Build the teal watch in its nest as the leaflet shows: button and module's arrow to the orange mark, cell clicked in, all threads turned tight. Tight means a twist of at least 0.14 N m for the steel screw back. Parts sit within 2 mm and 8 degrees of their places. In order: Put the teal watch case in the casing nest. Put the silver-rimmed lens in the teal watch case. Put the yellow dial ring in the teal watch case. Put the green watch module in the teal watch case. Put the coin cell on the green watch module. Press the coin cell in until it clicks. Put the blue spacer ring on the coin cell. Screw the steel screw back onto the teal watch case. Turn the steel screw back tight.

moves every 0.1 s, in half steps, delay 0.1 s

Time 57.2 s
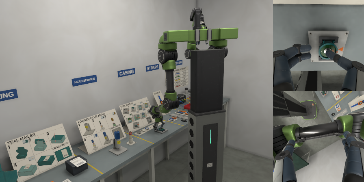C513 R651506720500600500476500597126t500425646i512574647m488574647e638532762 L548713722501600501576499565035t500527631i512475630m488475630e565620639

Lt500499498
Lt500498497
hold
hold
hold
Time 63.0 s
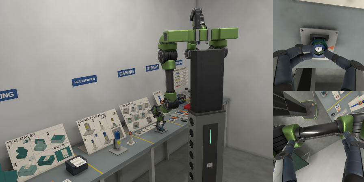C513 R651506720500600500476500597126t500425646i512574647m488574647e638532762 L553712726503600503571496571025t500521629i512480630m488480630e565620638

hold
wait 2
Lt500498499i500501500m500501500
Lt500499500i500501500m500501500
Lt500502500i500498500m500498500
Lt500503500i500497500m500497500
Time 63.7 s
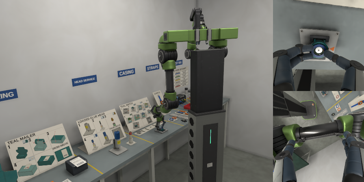C513 R651506720500600500476500597126t500425646i512574647m488574647e638532762 L552713726503600503571496571025t500521630i512480630m488480630e565620639

Lt500505500i500495500m500495500
Lt500508500i500492500m500492500
Lt500507500
hold
Li500498500
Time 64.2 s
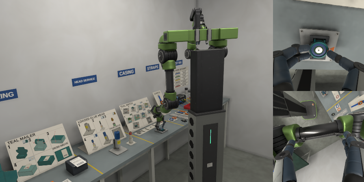C513 R651506720500600500476500597126t500425646i512574647m488574647e638532762 L552713726503600503571496571042t500530630i512472631m488471630e565620639

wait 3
L497488497
L490470497
L466462494
L432470491
L398484485
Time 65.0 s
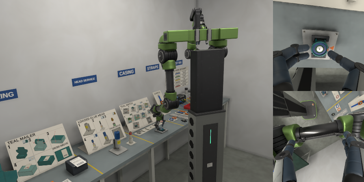C513 R651506720500600500476500597126t500425646i512574647m488574647e638532762 L550709726503600503571496571044t500531630i512470631m488470630e565620638

L377494485
L370498483
L368500482
L366500482
L366500482497500503500
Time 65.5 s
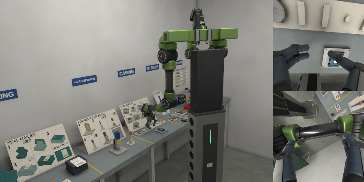C513 R651506720500600500476500597126t500425646i512574647m488574647e638532762 L526707723504600503571495571044t500531630i512470631m488470630e562620646

L372500481
L382502482
L406508487
L436522490
L468524495
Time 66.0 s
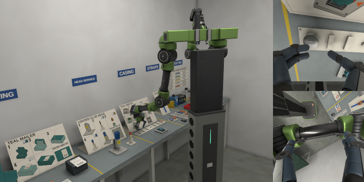C513 R651506720500600500476500597126t500425646i512574647m488574647e638532762 L500708720503600502571496571044t500531630i512470631m488470630e549619657

L488518497
hold
L501500498
hold
hold
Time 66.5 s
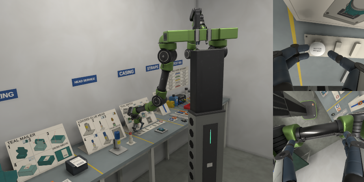C513 R651506720500600500476500597126t500425646i512574647m488574647e638532762 L496712719502600502571497571044t500531630i512470631m488470630e544618659

L502506494
L502514492499500502500
L502520492
L504518495
L503512497
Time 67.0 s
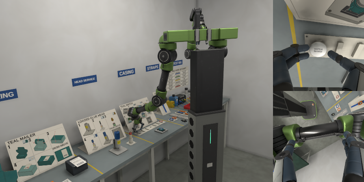C513 R651506720500600500476500597126t500425646i512574647m488574647e638532762 L496714718502600502571498571044t500531630i512470631m488470630e544618660

hold
hold
hold
Lt500496500i500504500m500504500
Lt500495500i500505500m500505500
Lt500495500i500505500m500505500
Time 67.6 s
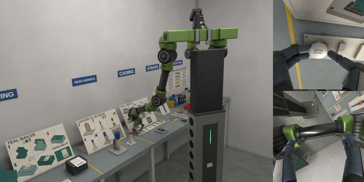C513 R651506720500600500476500597126t500425646i512574647m488574647e638532762 L496715718502600502571498571042t500530630i512471631m488471630e544618660

Lt500499500i500500501m500501500
Lt500497498i500502499m500502499
hold
Lt500496499i500503499m500503499
hold
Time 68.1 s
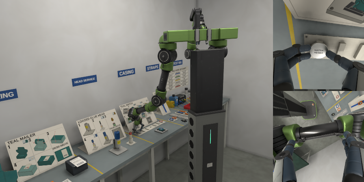C513 R651506720500600500476500597126t500425646i512574647m488574647e638532762 L496715718502600502571498571035t500526628i512474630m488474630e544618660

L502496499t500497499i500503499
L504478499t500496499i500504499m500503499
L515460500m500504499
L541452504502496501500t500495498
L573458507500494500500
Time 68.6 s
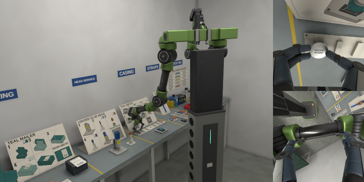C513 R651506720500600500476500597126t500425646i512574647m488574647e638532762 L497711718502600501571498571034t500526629i512475630m488475630e545618659

L603472511500490500500t500493497i500505499m500505499
L623486515500490500500
L635494516500488500500t500492497i500506498m500506498
L637498517502488499500
L637500517502488499500
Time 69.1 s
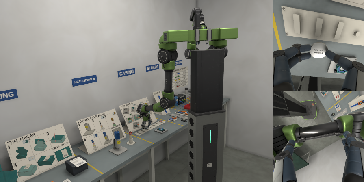C513 R651506720500600500476500597126t500425646i512574647m488574647e638532762 L520707721501600501565499576034t500525629i512474631m488475631e560620648

L635500516502488499500
L631500515502488499500
L621500512502490499500
L593510510502492499500
L561520505
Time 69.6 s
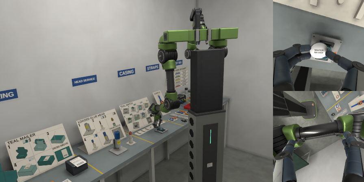C513 R651506720500600500476500597126t500425646i512574647m488574647e638532762 L547707725501600502559498581034t500525629i512474631m488475631e566620636

L530518503
hold
L504502501
hold
hold
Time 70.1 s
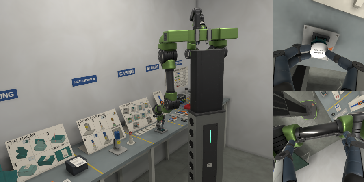C513 R651506720500600500476500597126t500425646i512574647m488574647e638532762 L553710726501600503558497582034t500525629i512474631m488475631e566619634

hold
L499504498
L499508498
L499510498
L501510498
L500506500500506500500
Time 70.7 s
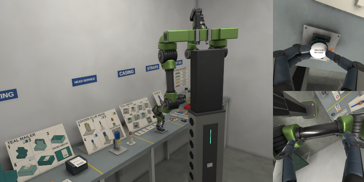C513 R651506720500600500476500597126t500425646i512574647m488574647e638532762 L552711726501600503558497582034t500525629i512474631m488475631e565619635

L501504498500514500500
L501502498500528500500
L501502498500540500500
L501502498500556500500
L501502498500568500500
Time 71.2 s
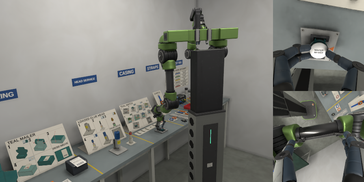C513 R651506720500600500476500597126t500425646i512574647m488574647e638532762 L552712726502600503571497571034t500525629i512474631m488474631e565620637

L500502500500580500500
L500502500498586499500
L500502500498590499500
L500502500500592500500
L500502500500592500500
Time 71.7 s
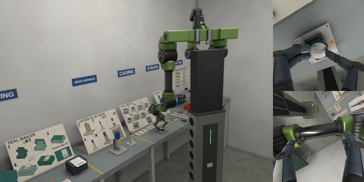C513 R651506720500600500476500597126t500425646i512574647m488574647e638532762 L552712726503600501598497520034t500525629i512474631m488474631e561620647

L499502502500592500500
L499502502499592502500
L499500502499592502500
L501500502499592502500
L501502502500592500500
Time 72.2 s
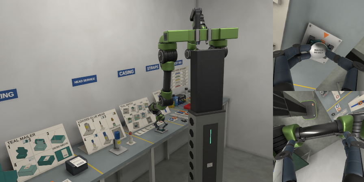C513 R651506719500600500476500597126t500425646i512574647m488574647e638532762 L552712726503600499589497455034t500525629i512474631m488474631e558619659

L501502502500592500500
L501502502500592500500
L501502502499594502500
L503500503499594502500
L503500503501592502500
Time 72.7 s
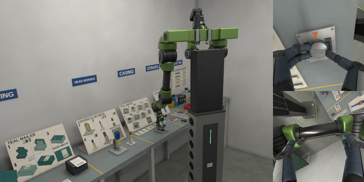C513 R651506719500600500476500597126t500425646i512574647m488574647e638532762 L552712726502600497542497409034t500525629i512474631m488474631e558618667

L504502501502592501500
L504502501502592501500
L504502501500592500500
L504502501500592500500
L504502499502592501500
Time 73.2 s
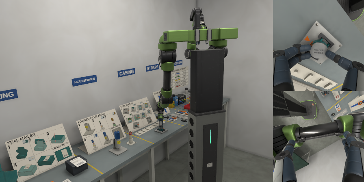C513 R651506719500600500476500597126t500425646i512574647m488574647e638532762 L553712727500600496477496403034t500525629i512474631m488474631e560618669

L504502499502594501500
L504502499502594501500
L505502497502594501500
L505502497502592499500
L503502497501592498500
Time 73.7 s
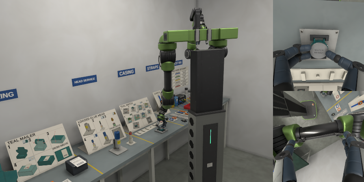C513 R651506720500600500476500597126t500425646i512574647m488574647e638532762 L553712727498600497421496438034t500526629i512475631m488475631e563619662

L503502497501592498500
L503502497502592501500
L503502497502592499500
L503502497502594499500
L503502497502592499500
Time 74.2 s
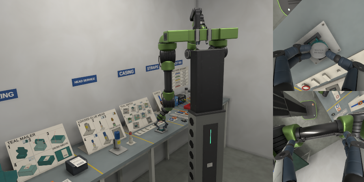C513 R651506720500600500476500597126t500425646i512574647m488574647e638532762 L553712726497600499400497500034t500526629i512475631m488475631e562620650

L503502497502590499500
L501502496501584498500
L501502496500572500500
L501502496502560501500
L501502496502546501500
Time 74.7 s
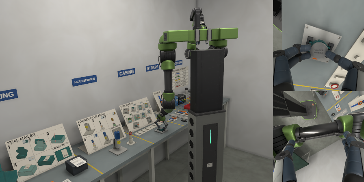C513 R651506720500600500476500597126t500425646i512574647m488574647e638532762 L553712726497600501417497556034t500526629i512475631m488475631e561620639

L501502496501532498500
L501500496501518498500
hold
hold
hold
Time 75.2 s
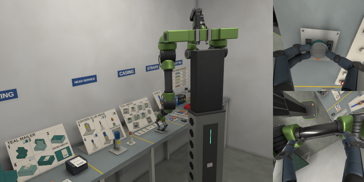C513 R651506720500600500476500597126t500425646i512574647m488574647e638532762 L553712726498600502429497570034t500526629i512475631m488475631e561620635

Lt500494498i500505498m500505498
Lt500498499i500502499m500502499
Lt500501500i500499500m500499500
Lt500502500i500497500m500497500
Lt500504500i500496500m500496500
Li500496500m500496500
Lt500503500
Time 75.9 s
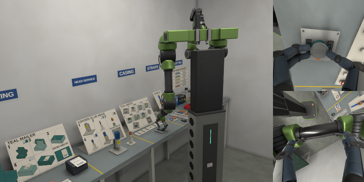C513 R651506720500600500476500597126t500425646i512574647m488574647e638532762 L553712726498600502429497571039t500528628i512472631m488472631e561620634

hold
Lt500501501
hold
Lt500501501
L500496500500492500500
L500494500499480498500
L500492500499460498500
L500492500498442499500
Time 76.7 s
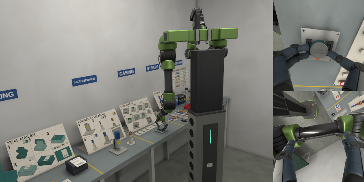C513 R651506720500600500476500597126t500425646i512574647m488574647e638532762 L553712726498600501426498567044t500531630i512470631m488470631e561620635

L500494500500422500500
L502496501500404500500
L502498501500390500500
L501498502498384501500
L499498502498380501500
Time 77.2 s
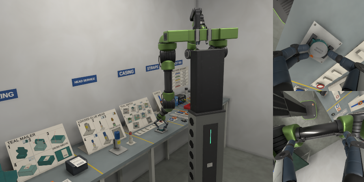C513 R651506720500600500476500597126t500425646i512574647m488574647e638532762 L553711726499600501401499516044t500531630i512470631m488470631e561620644

L499498502498380501500
L500498500498378501500
L500498500498378499500
L498498499498378499500
L498498499498380499500
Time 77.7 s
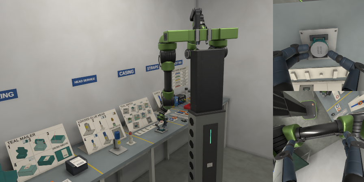C513 R651506720500600500476500597126t500425646i512574647m488574647e638532762 L553711727499600500425499434044t500531630i512470631m488470631e562619660

L498498499498380499500
L496498499498378499500
L496498499498378499500
L496498499498378499500
L497498497498380499500
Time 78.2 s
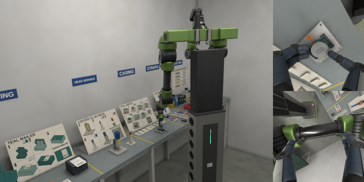C513 R651506720500600500476500597126t500425646i512574647m488574647e638532762 L553711727500600499505499400044t500531630i512470631m488470631e560618667

L497498495500380500500
L499498496500378500500
L499498496501378498500
L499498496501378498500
L499498496501378498500
